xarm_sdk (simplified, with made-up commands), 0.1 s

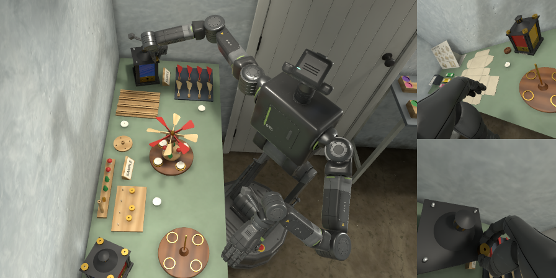R 73 -779 180, 1 0 -100, -89 -47 -1, 16, tips 14 32 124, 24 63 125, 6 63 125, -10 42 56, -22 42 51. L 483 203 287, 0 0 -100, -100 0 0, 96, tips 15 12 123, 21 -106 124, 4 -106 125, -13 -107 122, -28 -104 102. Base. Camera 939 374 1521, -45 -37 -81, -74 67 10
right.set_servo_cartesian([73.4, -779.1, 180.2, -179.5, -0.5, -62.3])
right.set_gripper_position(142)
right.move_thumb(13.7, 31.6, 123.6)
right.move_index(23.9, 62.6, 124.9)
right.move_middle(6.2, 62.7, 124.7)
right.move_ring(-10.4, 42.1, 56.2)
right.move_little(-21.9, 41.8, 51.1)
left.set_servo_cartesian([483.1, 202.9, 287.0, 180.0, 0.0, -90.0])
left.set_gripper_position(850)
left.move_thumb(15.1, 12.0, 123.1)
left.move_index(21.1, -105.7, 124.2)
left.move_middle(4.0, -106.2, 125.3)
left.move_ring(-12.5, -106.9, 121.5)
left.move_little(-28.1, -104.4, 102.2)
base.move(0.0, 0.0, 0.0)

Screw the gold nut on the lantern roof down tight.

right.set_servo_cartesian([74.3, -779.3, 179.8, -180.0, 0.0, -91.3])
right.set_gripper_position(24)
right.move_thumb(13.7, 30.6, 123.6)
right.move_index(22.9, 62.6, 124.9)
right.move_middle(6.2, 63.7, 124.7)
right.move_ring(-10.5, 42.1, 56.4)
right.move_little(-21.4, 41.8, 51.1)
left.set_servo_cartesian([483.0, 202.9, 286.9, 179.9, 0.0, -90.0])
base.move(0.1, 0.1, 0.0)
